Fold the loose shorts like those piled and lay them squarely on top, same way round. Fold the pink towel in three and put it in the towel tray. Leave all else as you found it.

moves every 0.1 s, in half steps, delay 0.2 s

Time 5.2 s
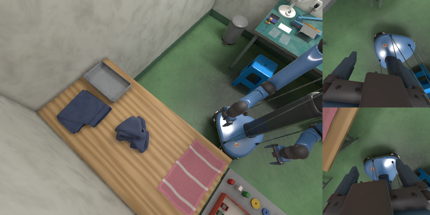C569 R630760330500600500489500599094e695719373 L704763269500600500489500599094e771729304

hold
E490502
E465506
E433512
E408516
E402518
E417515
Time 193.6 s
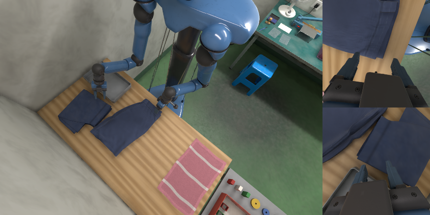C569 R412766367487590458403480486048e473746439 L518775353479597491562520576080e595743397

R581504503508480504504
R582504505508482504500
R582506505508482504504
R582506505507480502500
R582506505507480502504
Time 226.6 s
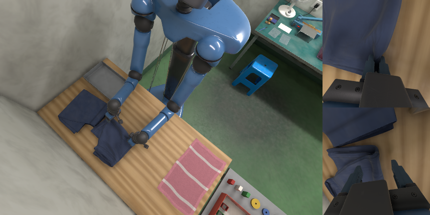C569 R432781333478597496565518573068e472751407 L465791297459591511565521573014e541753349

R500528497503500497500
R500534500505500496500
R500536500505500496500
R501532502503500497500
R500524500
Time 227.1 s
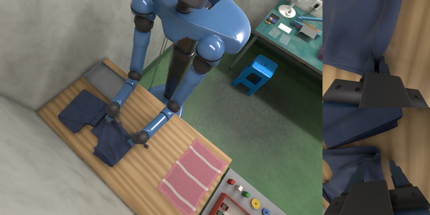C569 R432788332479598498566516574064e471750406 L465791297459591511565521573014e541753349

R500516500
R500510500
hold
hold
hold
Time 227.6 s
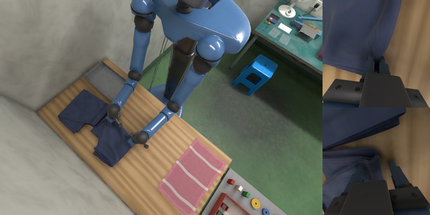C569 R432793332480598499566514574064e471750407 L465791297459591511565521573014e541753349

R499504498500500500494
R497504497498500501488
R495504494497500503500
R494504492495500504482
R492504494495500504500
R493504495495500504494
R493504495494500505500
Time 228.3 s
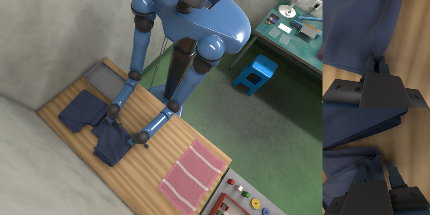C569 R431794331479598497566516574047e471750407 L465791297459591511565521573014e541753349

R495504494495500507490
R494504492495500507490
R495502494494500505495
R493504495492502506500
R493504495492500506493
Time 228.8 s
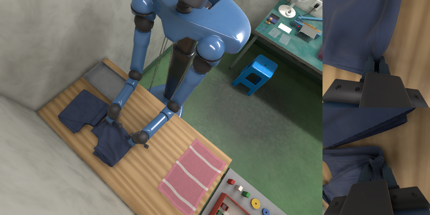C569 R430793330475597493565522573032e472751408 L465791297459591511565521573014e541753349

R494504492491500511500
R494504492487500513492
R495504494485500513500
R493504495483500514500
R493504495488500510492
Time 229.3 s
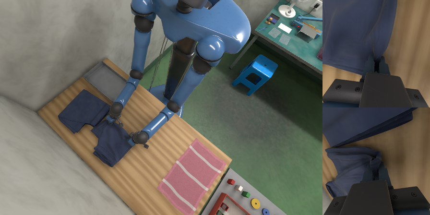C569 R429793328468593484563533571016e474753412 L465791297459591511565521573014e541753349

R495506497495500504492
R496504498500500503495
R499504498501500502495
R500504500500502500495
hold
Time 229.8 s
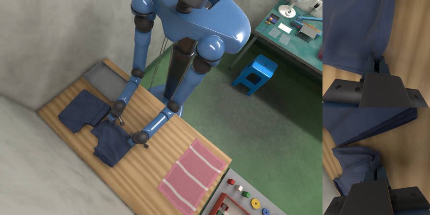C569 R428793328461589477560543567010e476756416 L465791297459591511565521573014e541753349

hold
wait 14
R498504501 L499500498
R498494501 L499490498498500501500
R500482500 L499478498497500503500
R500472500 L499474498497500503500
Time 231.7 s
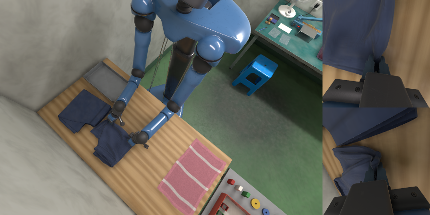C569 R428793328461589476560544567009e476756416 L465790297459591511565521573014e541753349

R501468502 L499472498497500503500
R501466502 L497470500495500504500
R503468500 L497472500
R503468500 L499474498498500504500
R501470502 L497474497498500504500
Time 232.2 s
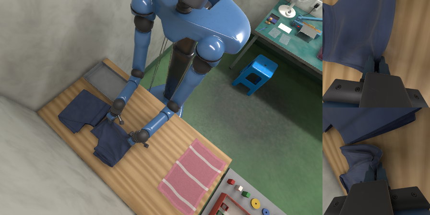C569 R428785328461589477560544567009e475755415 L464783297456590507564525573014e541753350

R501482502 L500484500
R500494500
hold
hold
hold
L500498500498500501500
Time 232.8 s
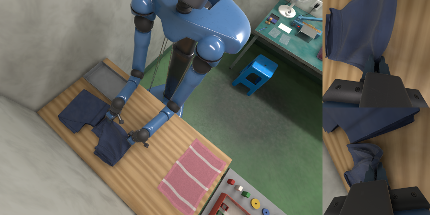C569 R428781328461589477560543567009e475754413 L464779296455589506563527572014e541752349

hold
R501498502
R500492500 L499494498
R499484498 L497486497498500501500
R495472497 L495474494497500503500
R493462495 L494464492497500503500
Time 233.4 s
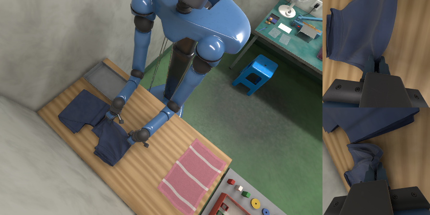C569 R428780328461589477560543567009e475754413 L464779296454589506563528572014e541752349

R493456495 L491456492495500504500
R492450494 L489452491495500504500
R489448493 L491450492495500504500
R488448492 L489452493494500505500
R487448490 L491450495495500507500
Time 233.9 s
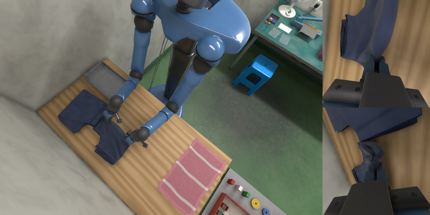C569 R427770326461589477560543567009e473752408 L462769294452588503562532571014e539750347

R485446492501498502500 L492450496497500505500
R485448492501494502500 L492448496498496504500
R484448490500492503500 L490448498498492504500
R483448488500490503500 L492448499498490504500
R481448487501490502500 L490448501500490503500
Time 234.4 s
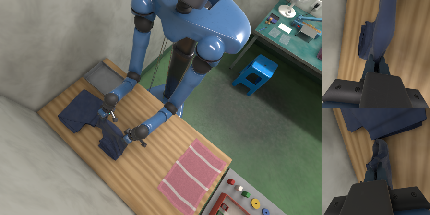C569 R423756324461589477559543569009e469746401 L459756292448586499560537571014e535747343

R478448487501490502500 L491448502500490503500
R478450487501490502500 L490448503500490503500
R480454488501492502500 L490454503500490503500
R481462490500492503500 L493462504500492503500
R486474493 L497472503
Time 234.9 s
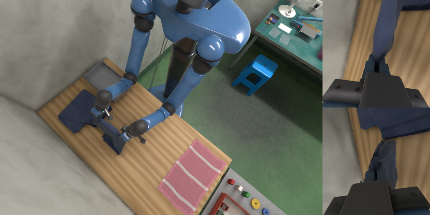C569 R417742320462589474551543574009e464739394 L456742292446584493552539576014e531743341

R495484497 L498482501498498501500
R499490498500498500500
R500496500
hold
hold
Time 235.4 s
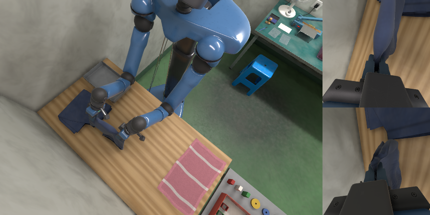C569 R414736318463589473548544576009e461735390 L455736293446583490548541578014e528741340

hold
L501498502
R501498502
R501496502
hold
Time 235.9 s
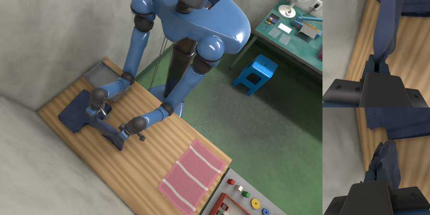C569 R414736318463589473548544576009e461735390 L455736293446583490548541578014e528741340

hold
hold
hold
hold
hold
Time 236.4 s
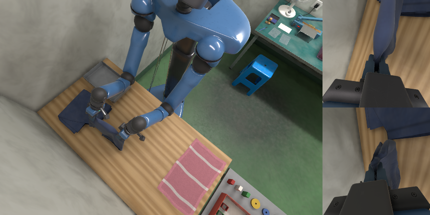C569 R414735318463589473548544576009e461735390 L455736293446583490548541578014e528741340

hold
hold
hold
hold
hold
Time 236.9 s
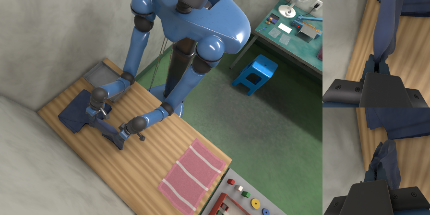C569 R414735318463589473548544576009e461735390 L455736293446583490548541578014e528741340

hold
hold
hold
hold
R497496500500498500500 L500496503501498502500
R493492495501494502500 L498492504504494502500
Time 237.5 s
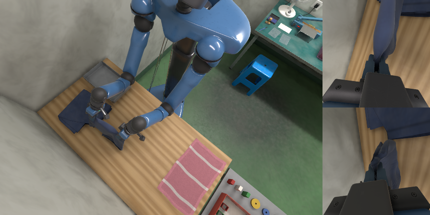C569 R414735318463589473548544576009e461735390 L455736293446583490548541578014e528741340

R487488487503488500500 L496486508507490502500
R482484481503484500500 L496482511510484502500
R476478478503480500500 L495480512511482504500
R475478476504476502500 L493480514514480504500
R479480475504476502500 L493480514514478504500
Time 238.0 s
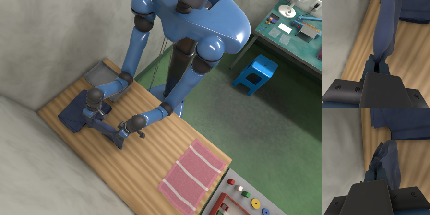C569 R411733315466589471540542582009e458732388 L454733295445583490539536584014e527741340

R481482477504476502500 L493482514514478504500
R482484479504476499500 L494484515514478504500
R485488479504476499500 L496488514514478504500
R486492480504478502500 L495492512514480504500
R489494481503480503500 L496494511514482504500
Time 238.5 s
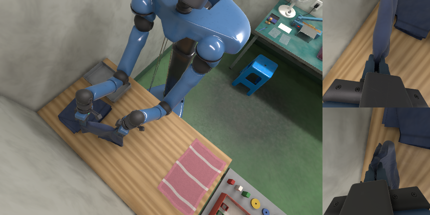C569 R405728308473591468520538590009e452723384 L452728298444582489520526595014e525739340

R492496481500482503500 L497494513513482503494
R493496480500482503500 L497496513513482503494
R496496480501482502500 L497496513513482503494
R498496478501480502500 L498496510514482501500
R499496480500480503500 L498496510515482503500
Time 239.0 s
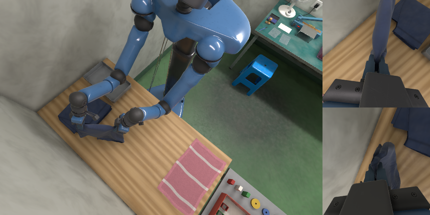C569 R402728302477591465502536593009e449717382 L451728301444582490501513599012e523739342

R500496479500482503500 L497496513514482504500
R502496480501482502500 L497496513513482503500
R503498482501482502500 L499496511513482503500
R505498481500482503500 L499498511515480503500
R506498482500480503500 L499498511515480503500
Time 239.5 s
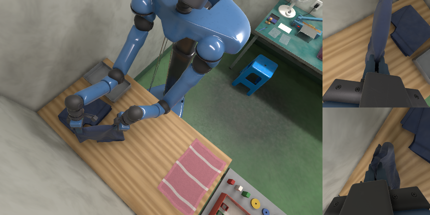C569 R402727297483591463485535593009e447712380 L450727304444583491484500599012e523739342

R506498482501480502500 L498498510514482504500
R506496482501480502500 L496498511514482504500
R510498481500480503500 L497498513517480504500
R512498480500480503500 L497498513517480504500
R512498480500480503500 L499498511517480504500
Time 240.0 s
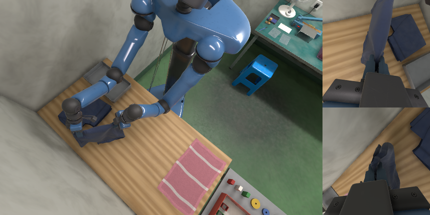C569 R404727291488591461468534589009e446707378 L449727307444582492466486593012e522740344

R513498481500478503500 L499498511517480504500
R515498480500478503500 L497498513517480504500
R515496480500480503500 L499498514517480504500
R517498483500480503500 L500498513515480506500
R520498483500480503500 L499498511515480506500
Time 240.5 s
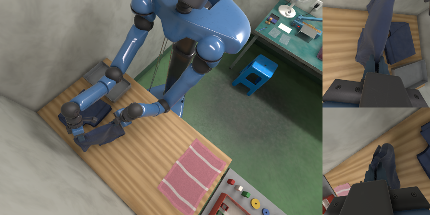C569 R407727285494591460450532581009e446702375 L448727310442581494450470581011e523741345

R523498484500480503500 L501498510514482504500
R523496484498480501500 L501496510511482504500
R524498485498478501500 L502498512509480505500
R525498487497478503500 L503498510509480505500
R528496487497480503500 L503498510508482504500
